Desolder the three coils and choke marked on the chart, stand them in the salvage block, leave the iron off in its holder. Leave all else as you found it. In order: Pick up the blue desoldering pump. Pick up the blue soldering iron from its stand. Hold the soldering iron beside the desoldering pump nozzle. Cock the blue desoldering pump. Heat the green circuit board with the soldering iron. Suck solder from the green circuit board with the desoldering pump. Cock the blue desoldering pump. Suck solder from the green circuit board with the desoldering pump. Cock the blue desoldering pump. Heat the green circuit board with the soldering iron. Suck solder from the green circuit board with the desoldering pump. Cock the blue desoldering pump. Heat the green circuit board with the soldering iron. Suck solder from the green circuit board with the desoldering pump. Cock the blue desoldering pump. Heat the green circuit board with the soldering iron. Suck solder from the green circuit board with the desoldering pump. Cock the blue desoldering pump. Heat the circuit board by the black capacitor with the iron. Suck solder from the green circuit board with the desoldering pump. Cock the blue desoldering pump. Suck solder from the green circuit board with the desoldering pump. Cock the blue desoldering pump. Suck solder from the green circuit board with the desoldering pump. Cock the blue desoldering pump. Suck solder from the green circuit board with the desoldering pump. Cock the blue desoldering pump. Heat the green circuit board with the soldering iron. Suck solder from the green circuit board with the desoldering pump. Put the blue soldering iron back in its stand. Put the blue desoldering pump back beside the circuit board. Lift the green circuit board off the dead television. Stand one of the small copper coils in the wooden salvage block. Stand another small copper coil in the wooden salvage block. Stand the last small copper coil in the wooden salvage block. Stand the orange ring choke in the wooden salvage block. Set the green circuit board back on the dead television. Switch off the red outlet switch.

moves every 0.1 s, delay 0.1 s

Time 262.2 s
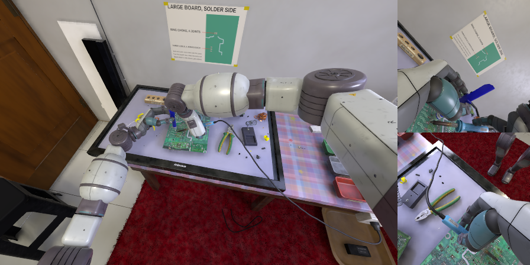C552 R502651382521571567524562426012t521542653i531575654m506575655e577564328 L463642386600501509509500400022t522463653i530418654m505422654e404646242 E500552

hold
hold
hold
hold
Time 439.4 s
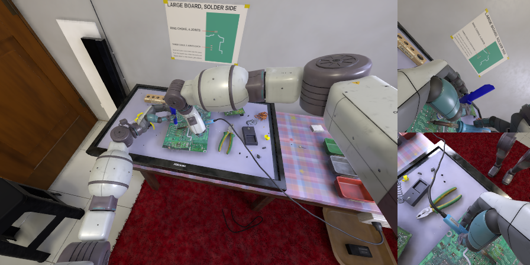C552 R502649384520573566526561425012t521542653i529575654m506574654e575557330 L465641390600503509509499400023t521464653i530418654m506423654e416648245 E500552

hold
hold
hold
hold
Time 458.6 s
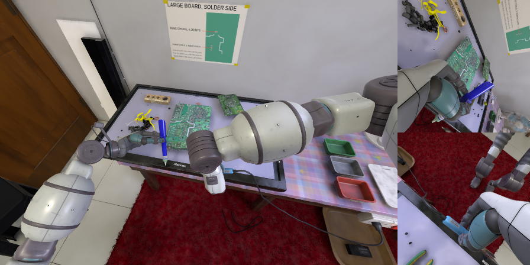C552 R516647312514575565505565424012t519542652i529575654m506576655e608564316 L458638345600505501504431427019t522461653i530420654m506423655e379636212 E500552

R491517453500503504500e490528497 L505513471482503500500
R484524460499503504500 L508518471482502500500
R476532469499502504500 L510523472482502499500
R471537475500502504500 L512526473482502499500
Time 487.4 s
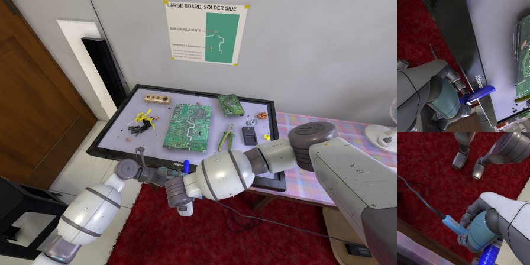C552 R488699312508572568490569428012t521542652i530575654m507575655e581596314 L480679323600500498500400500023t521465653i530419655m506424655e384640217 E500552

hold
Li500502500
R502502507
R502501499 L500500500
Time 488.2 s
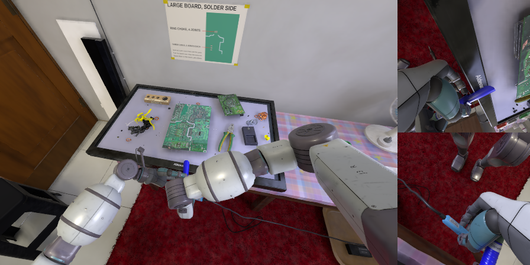C552 R488699306509575566489566426012t520542652i530575654m507575655e581598312 L480679322600500498500400500023t521465653i530420655m506424654e384640215 E500552

R500497460e496510495 L500495500t502496500m500502500
R506488462 L497484500
R514477470 L495472501
R522466485499500498500 L493466503501500500500
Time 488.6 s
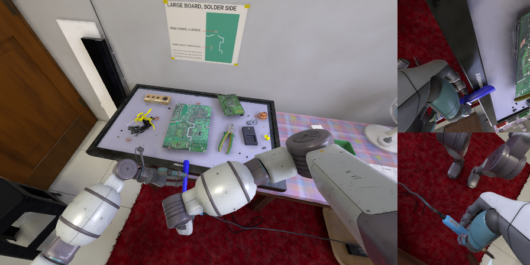C552 R489696290509575565489566425012t520542652i530575654m507575655e583600310 L479675322600500498500400500022t522465653i530419655m506424655e382638216 E500552

R527459499499500496500 L493467506504501500500
R529454510499501495500 L491470510510500500500
R529453513499501495500 L490473514515499500500
R529452514499500495500 L490475516519499500500
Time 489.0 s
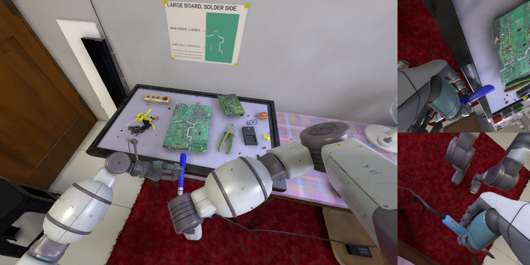C552 R500680290513576564491565424012t520542652i530575654m507575655e592589313 L476662325600501499501400491022t522465653i530419655m506425655e378636216 E500552

R529453514499500494500e522461509 L490475518520499500500
R528453515499500494500e521461507 L489475519520499500500
R527455517500501494500e521462505 L489475519519499500500
R524461523500501495500e520464503 L489476519520498500500
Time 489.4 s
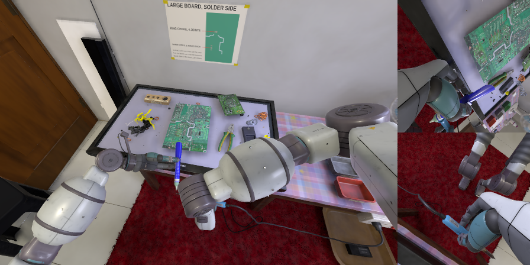C552 R510663294517576563495564423012t520542652i530575654m507575655e600578315 L472654332600502500502405468022t522465653i530419655m506425655e377635215 E500552

R519468531500501496500 L491477519520498500500
R514477541499500496500 L492480521520498500500
R510483549499500496500 L494481525519498500500
R506489554500500496500 L497485533519498500500
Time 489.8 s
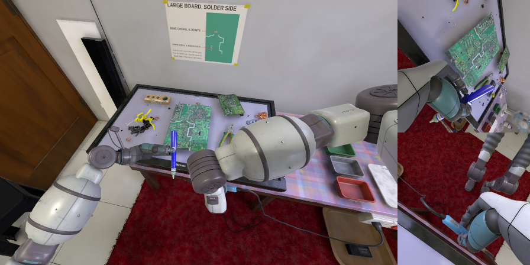C552 R519650306521576562498564423012t520542652i530575654m507575655e608565316 L468644340600503502503418443022t522465653i530419655m506425655e378636215 E500552

R504491556500501497500 L501487541518498500500
R503492557500500497500e497483506 L504490548518499500500
R504492557500500497500e496484506 L506493550518499500500
R504492556e493485506 L507495551518498500500
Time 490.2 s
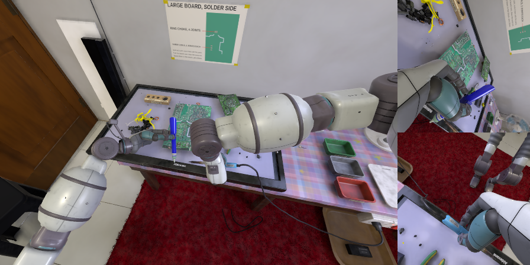C552 R521645330525575561501563422012t520542652i530575654m507575655e608556318 L468638358600502503504438422022t522465653i530419655m506425655e387640227 E500552

R504492556500500498500 L508494551518497500500
R504491556500500497500 L508494552518497501500
R503492556500500497500 L508495552518498501500
R503492557501500497500e485491509 L507495552518498501500
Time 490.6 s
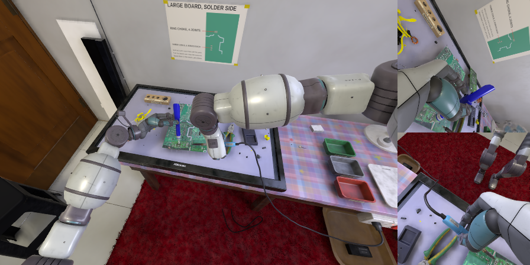C552 R523642353528575560503562421012t521542652i530575654m507575655e604552320 L471636379600502506506460409022t522465653i530419655m506425655e398643242 E500552

R504492556e484490509 L507495552518498500500
R504492556501499497500 L507495551518498500500
R503492555500499497500 L508495550518497500500
R499496551 L508499545516497501500
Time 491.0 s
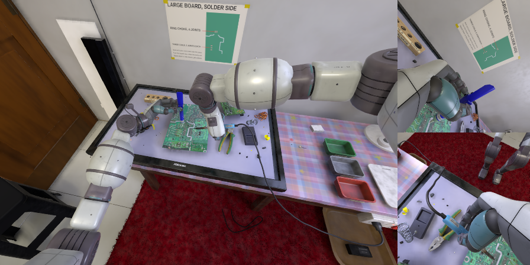C552 R525639376531574560506561421012t521542652i530575654m507575655e596549324 L474634400600501507507484401022t522465653i530419655m506425655e413643259 E500552

R494501545501500498500e473500510 L506504538513498501500e527492533
R488508534e470504510 L503512523508499500500e510492521
R481512524501499499500e470507509 L501517509e502496508
R477516517 L499514500
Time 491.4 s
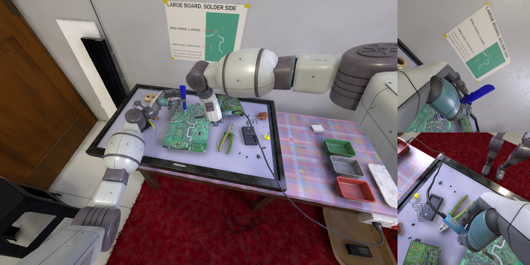C552 R523639391532574559506561421012t521542652i530575654m507575655e587550327 L476636412600500508508500400022t522465653i530419655m506425655e420640268 E500552

R476517514
R484512509
hold
R500500500
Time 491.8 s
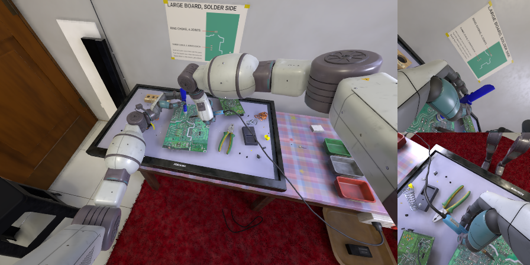C552 R514645398533573559507561421012t521542652i530575654m507575655e576555329 L476639412600500509509500400022t522465653i530419655m506425655e420640268 E500552

L501499500
hold
hold
hold
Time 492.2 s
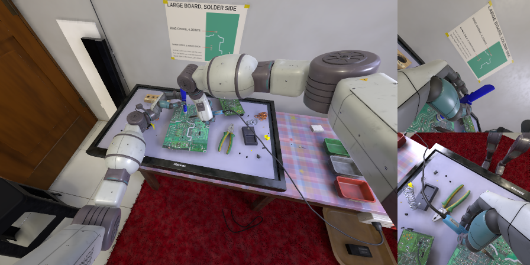C552 R514645398532573560507561421012t521542652i530575654m507575655e577555330 L476639412600500509509500400022t522465653i530419655m506425655e420640268 E500552

hold
L500499500
hold
hold
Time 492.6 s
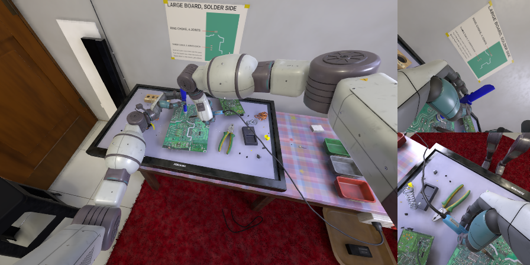C552 R514645398532573560507561421012t521542652i530575654m507575655e577555329 L476639412600500509509500400022t522465653i530419655m506425655e420640268 E500552

hold
R496503503500500501500
R493507506501501502500 L500501499501500501500
R493508506501501502500 L500502500502500501500
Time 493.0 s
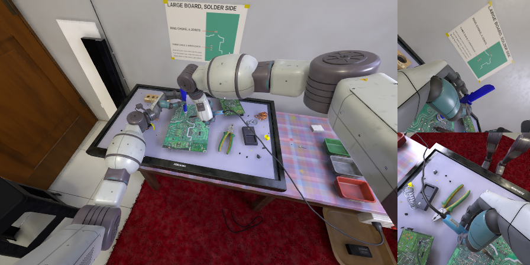C552 R514646399532574560507561421012t521542652i530575654m507575655e575556330 L476639413600500509509500400022t522465653i530419655m506425655e420640268 E500552

R495506504 L500502500
R497503502 L501501500502500500500
R498503501
R500502500 L500501500501500501500
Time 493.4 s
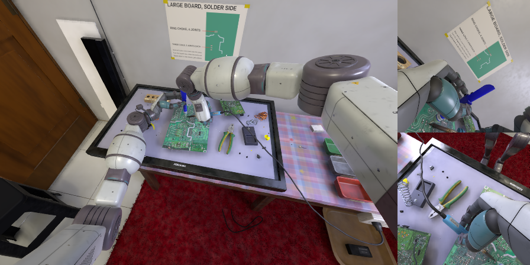C552 R512648400531574560505562422012t521542652i530575654m507575655e573557330 L476640412600500509509503400022t522465653i530419655m506425655e421640268 E500552

R500502500 L500502500501500501500
R500501499 L500502500502500501500
hold
L500500500
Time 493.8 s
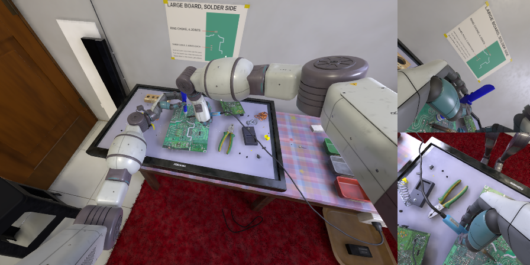C552 R512649400531573560505562422012t521542652i530575654m507575655e574558330 L476641412600501509509505401022t522465653i530419655m506425655e422640268 E500552

hold
Rt503529489i499481493
hold
hold
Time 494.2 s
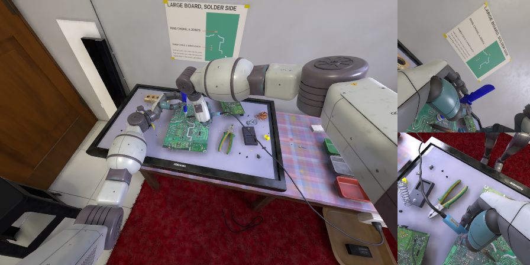C552 R512649400531573560505562422012t521542652i530575654m507575655e574558330 L476641412600501509509505401022t522465653i530419655m506425655e422640269 E500552

hold
hold
hold
hold
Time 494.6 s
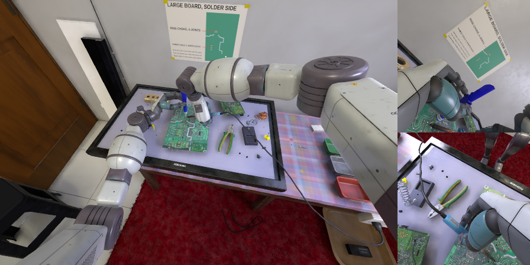C552 R512649400531573560505562422012t521542653i530575654m507575655e574558330 L476641412600501509509505401022t522465653i530419655m506425655e422640269 E500552

Lt499496498m500501499
hold
L500500500
hold
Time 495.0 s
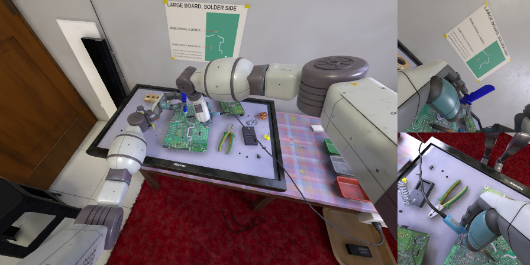C552 R512649400531573560505562422012t521542653i530575654m507575655e574558330 L476641412600501509509505401022t521465653i530419655m506424655e422640269 E500552

hold
hold
Lt501496500
hold
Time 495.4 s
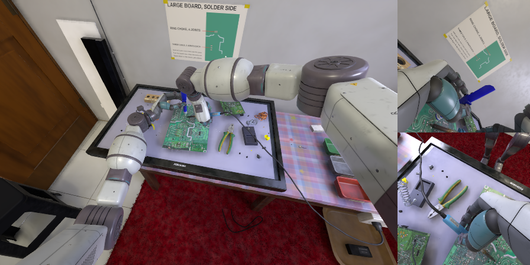C552 R512649400531573560505562422012t521542653i530575654m507575655e574558330 L476641412600501509509505401022t521465652i530419655m506424655e422640269 E500552

Rt502529489
hold
hold
hold
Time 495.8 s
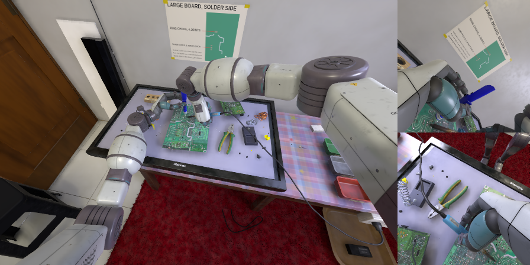C552 R512649400531573560505562422012t521542653i530575654m507575655e574558330 L476641412600501509509505401022t521465653i530419655m506424655e422640269 E500552

hold
hold
hold
hold
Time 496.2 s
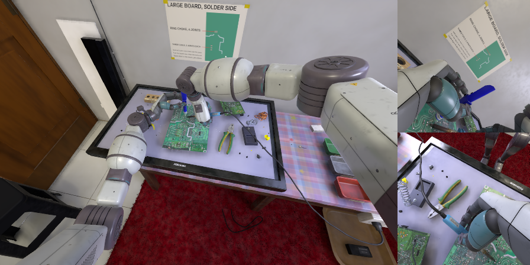C552 R512649400531573560505562422012t521542653i530575654m507575655e574558330 L476641412600501509509505401022t521465653i530419655m506424655e422640269 E500552

hold
L500501500
hold
L500500500
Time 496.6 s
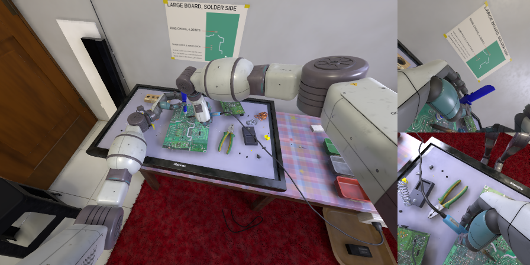C552 R512649400531573560505562422012t521542653i530575654m507575655e574558330 L476641412600501509509505401022t521465653i530419655m506424655e422640269 E500552

hold
hold
hold
hold
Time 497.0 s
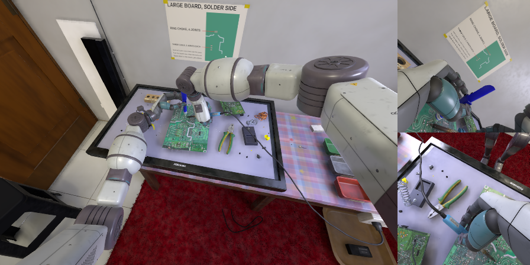C552 R512649400531573560505562422012t521542653i530575654m507575655e574558330 L476641412600501509509505401022t521465653i530419655m506424655e422640269 E500552

hold
hold
hold
hold
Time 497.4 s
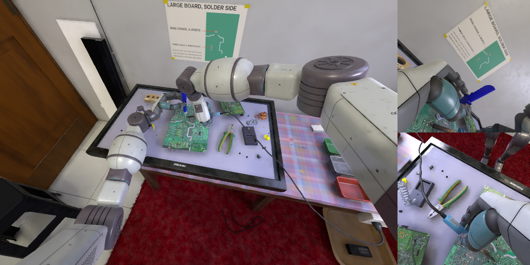C552 R512649400531573560505562422012t521542653i530575654m507575655e574558330 L476641412600501509509505401022t521465653i530419655m506424655e422640269 E500552

hold
hold
hold
hold
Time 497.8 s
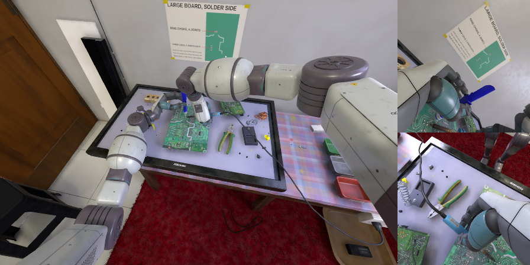C552 R512649400531573560505562422012t521542653i530575654m507575655e574558330 L476641412600501509509505401022t521465653i530419655m506424655e422640269 E500552

hold
Rt501529489m500490496
hold
hold
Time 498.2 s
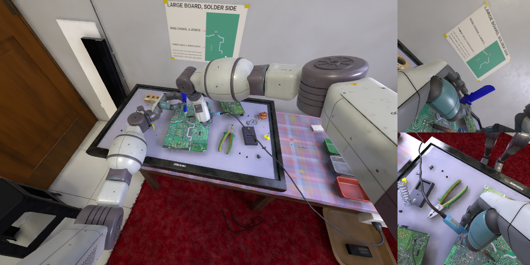C552 R512649400531573560505562422012t521542653i530575654m507575655e574558330 L476641412600501509509505401022t521465653i530419655m506424655e422640269 E500552

L500501500
hold
hold
hold
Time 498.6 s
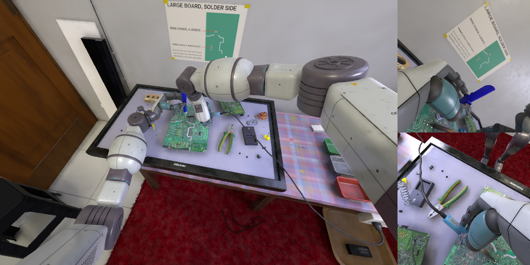C552 R512649400531573560505562422012t521542653i530575654m506575655e574558330 L476641412600501509509505401022t521465653i530419655m506424655e422640269 E500552

R500500499
hold
hold
hold
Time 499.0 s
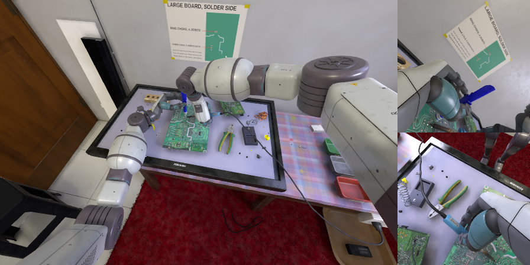C552 R512649400531573560505562422012t521542653i530575654m506575655e574558330 L476641412600501509509505401022t521465653i530419655m506424655e422640269 E500552

hold
hold
hold
hold
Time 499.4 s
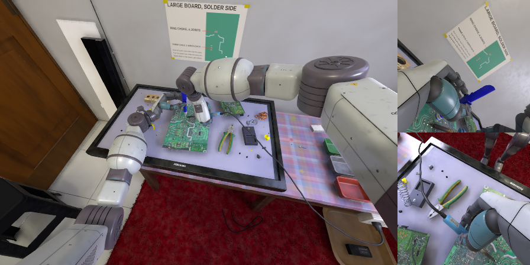C552 R512649400531573560505562422012t521542653i530575654m506575655e574558330 L476641412600501509509505401022t521465653i530419655m506424655e422640269 E500552

hold
hold
hold
L499500500
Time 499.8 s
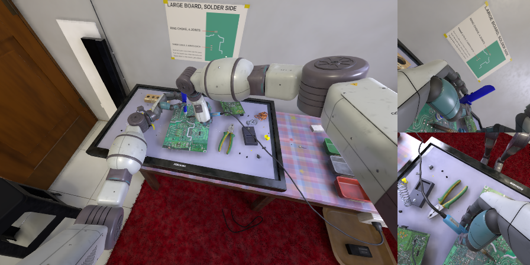C552 R512649400531573560505562422012t521542653i530575654m506575655e574558330 L476641412600501509509505401022t521465653i530419655m506424655e422640269 E500552

hold
Lt502496499
hold
hold
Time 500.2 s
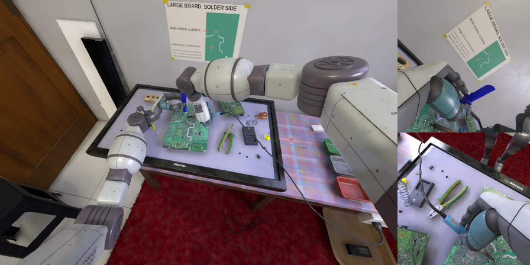C552 R512649400531573560505562422012t521542653i530575654m506575655e574558330 L476641412600501509509505401022t522465653i530419655m506424655e422640269 E500552

hold
hold
hold
hold
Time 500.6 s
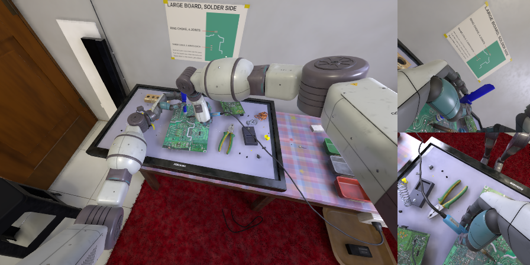C552 R512649400531573560505562422012t521542653i530575654m506575655e574558330 L476641412600501509509505401022t522464653i530419655m506424655e422640269 E500552

hold
hold
R504498499 L501503500
R507497498 L502506500
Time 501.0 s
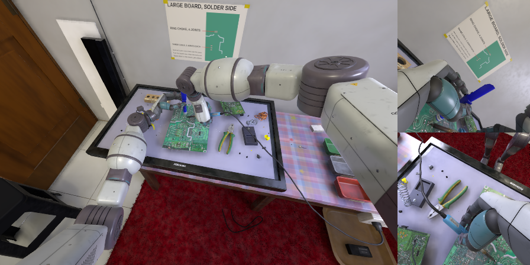C552 R512649400531573560505562422012t521542653i530575654m506575655e574558329 L476641412600501509509505401022t522464653i530419655m506424655e422640269 E500552

R507497499 L502505500
hold
hold
hold
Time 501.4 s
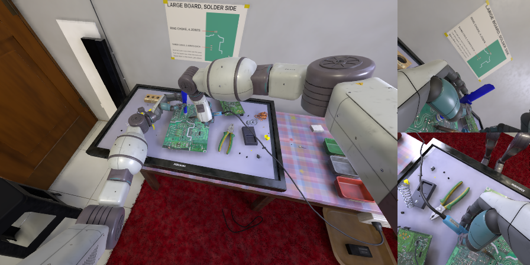C552 R514648399531573560505562422012t520542653i530575654m506575655e576557329 L476643412600501509509505401022t522464653i530419655m506424655e423640269 E500552

L499500501t500493498i500505498m500502499
L499500502t500488497i500509497m500504498
L499500502t501486496i500510497m500505498
Lm500505498
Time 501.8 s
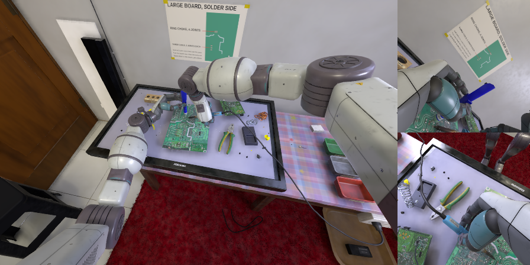C552 R514648399531573560505562422012t520542653i530575654m506575655e576557329 L476643413600501509509505401020t522463652i530421654m506425654e423640269 E500552

Lt501487497
hold
hold
hold
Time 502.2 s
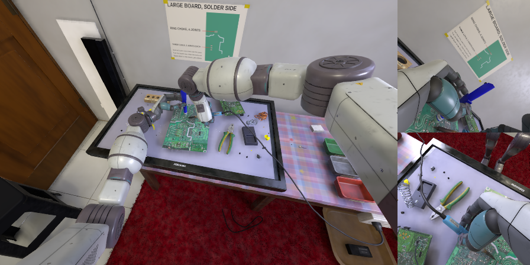C552 R514648399531573560505562422012t520542653i530575654m506575655e576557329 L476643413600501509509505401019t522463653i530422654m506425654e423640269 E500552

R504495498 L500493500
R507490497 L500485500
R510486497e512489499 L500480500
R509488497e512490498 L501482499
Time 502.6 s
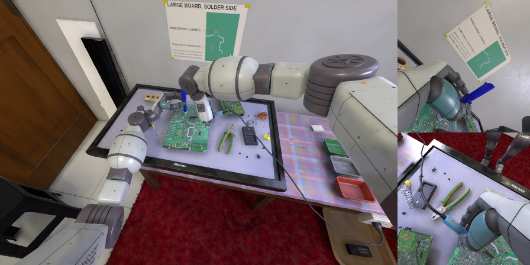C552 R516646399531573560505562422012t520542653i530575654m506575655e579555329 L476639413600501509509505401019t522463653i530422654m506425654e421640269 E500552

R506492498e507494499 L500489500
Re502498500 L500496500
hold
hold
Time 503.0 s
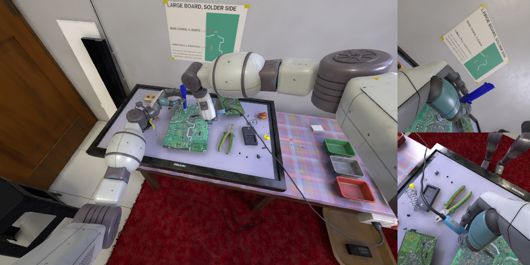C552 R518643398531573560505562422012t520542653i530575654m506575655e581553329 L476635413600502509509505401019t522463653i530422654m506425654e420640269 E500552

hold
R500500500500500501500 Lt500487496
hold
hold
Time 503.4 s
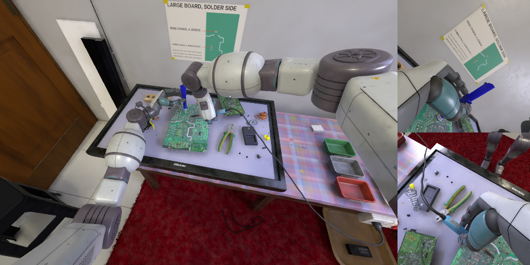C552 R518644398531574560505562422012t520542653i530575654m506575655e581553329 L476635413600501509509505401019t522463653i530422654m506425654e420640269 E500552

hold
R514487489 L492495489499500500500
R527477477 L484491477497500500500
R526479463501500501500 L482492465493500500500
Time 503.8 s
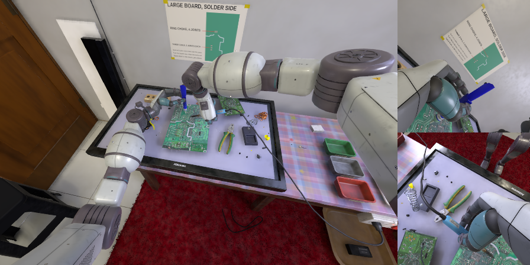C552 R521641395531574560505562422012t519542653i530574654m506576655e589550326 L474635410600502509509504400019t522463652i530422654m506425654e417641264 E500552

R511491453500500502500e534493488 L487496459488501500500
R500502447500500503500e527498489 L489502456484501499500
R495506445500500503500e522502490 L489504455483501499500
R494508442500500503500e520506490 L491505454483502499500
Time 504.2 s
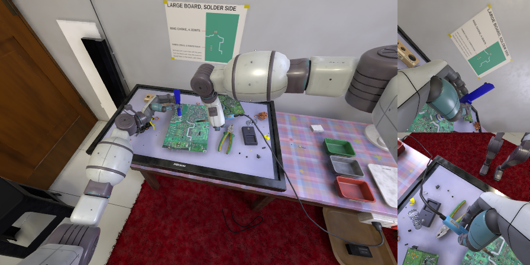C552 R525638377528574561503563422012t519542653i530574654m506576655e601549322 L469634395600503509509486401019t522463652i530422654m506425654e400642249 E500552

R495508442500500503500e517507491 L492503453483502499500
R495507442500500503500e516508491 L491503454483502499500
R494508442500500503500e513509492 L490504454483502499500
R494508442500500503500e511510492 L490504455483502499500
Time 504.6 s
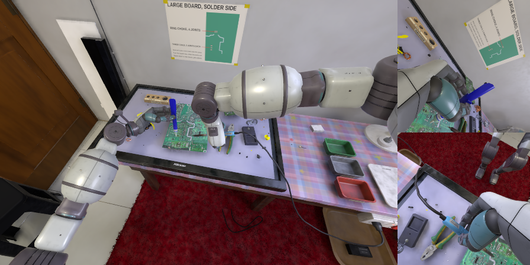C552 R522641354525574562501564423012t519542653i530574654m506576655e607552319 L465635376600504507508463407019t522463652i530422654m506425654e384638235 E500552

R494508443500500504500e508510493 L491504454483502499500t499487497m501506498
R494508443500500504500 L491504454483502499500
R495508443500500503500 L491505454483502499500
R494507442500500503500t504530488 L491505456483502499500
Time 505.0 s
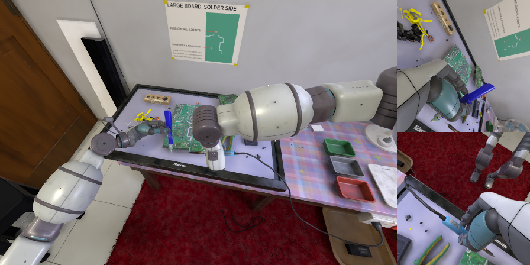C552 R520645331521575563498565424012t519542653i530574654m506576655e610557316 L462637357600503505506442419019t521463653i530422654m506424655e372632221 E500552

R493508442500500503500 L492506457483502499500
R493508443500500504500e497518497 L496510459483502499500
R493510445 L500514462483502499500
R489515451500500503500 L504517467483502499500
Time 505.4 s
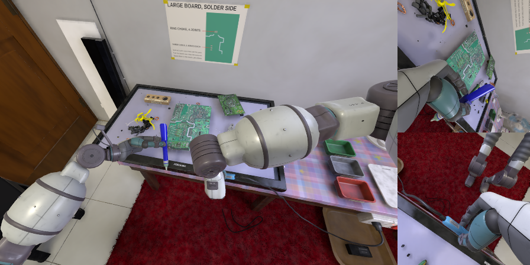C552 R517648311518575563496565424012t519542653i530574654m506576655e610563315 L459639342600503504505427432019t521463653i530422654m506424655e365626213 E500552

R483523458500500503500 L506521472483502499500
R476531467500500504500 L509524475483502499500
R471537474 L511526476483502499500
R468541478500500503500 L513526476483502499500
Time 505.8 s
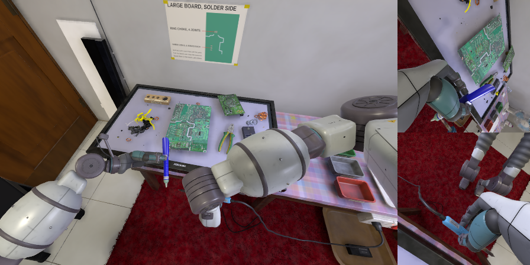C552 R509658292515575564492565425012t519542653i530574654m506576655e599579315 L462649328600502501502411454019t521463653i530422654m506424655e362623208 E500552

R467542478500499504500 L513526477483502500500
R468542478500499504500e468536494 L513527477483502500500
R469543479500499503500t505530488e468534493 L514527478483502500500
R473543483500500503500e473532491 L515526479484501500500t501487497i499506499m500507497
